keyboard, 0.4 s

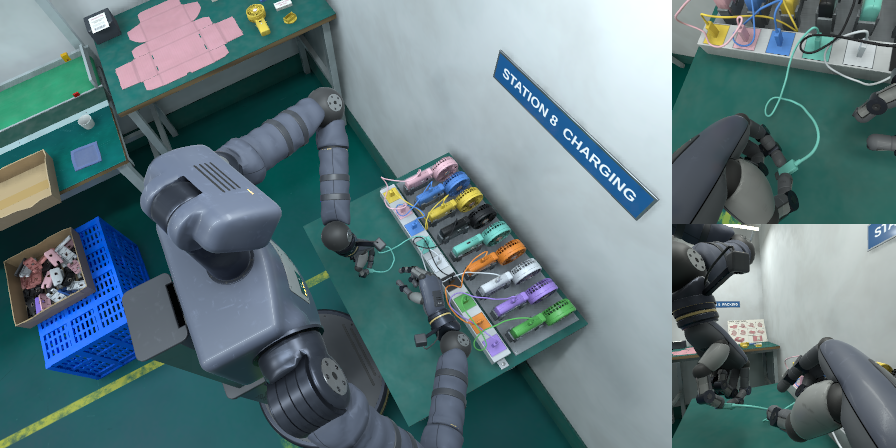R 27 1103 392, -66 50 57, 23 -58 78, 8, tips 15 30 125, 15 63 125, 6 43 74, -10 40 66, -22 39 60. L -66 1143 426, 5 86 -51, -33 -46 -82, 1, tips 17 -35 106, 18 -58 108, 6 -45 63, -10 -43 56, -22 -42 51. Base. Camera 1224, -12 88 45, 99 14 0

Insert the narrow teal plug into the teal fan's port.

R> a6 r2 w2 i8 q9 l6 L> d15 r13 s16 k9 e11 l4 x1
